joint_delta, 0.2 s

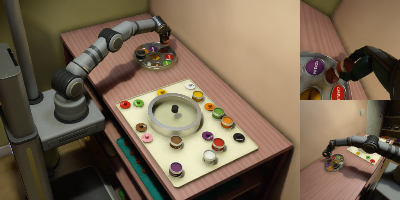R joints -21 62 -5 42 29 32 -32, 694 265 86, 15 10 -98, 82 55 18, 43, tips 13 12 105, 17 67 105, 3 68 105. Torso joints 524. Base. Camera -244 -1098 1141, 40 62 -67, 86 -50 5

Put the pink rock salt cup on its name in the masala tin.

R500512498489498506505485t501524494i500484497m501492498 B500500500
